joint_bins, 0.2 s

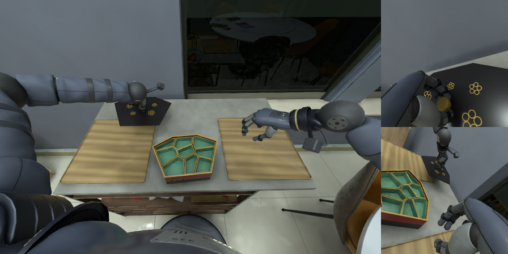R joints 57 60 -54 123 87 -56 -8, 454 -128 1022, 6 18 -98, 43 88 19, 23, tips 15 28 124, 24 66 126, 7 66 125, -10 41 66, -21 39 60. L joints 99 56 -120 102 45 -73 106, 583 379 929, 7 8 -99, -70 -70 -11, 14, tips 15 -33 123, 23 -63 125, 7 -62 125, -10 -43 56, -22 -41 51. Torso joints 712. Base. Head 13 51. Camera 125 17 1418, 62 14 -78, 22 -97 0

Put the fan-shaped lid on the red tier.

131 129 123 128 129 131 128 62 128 128 128 128 128 128 128 128 128 128 128 128 128 128 128 127 120 129 148 127 108 150 0 128 128 128 128 128 128 128 128 128 128 128 128 128 128 128 129 128 128 128 128 128
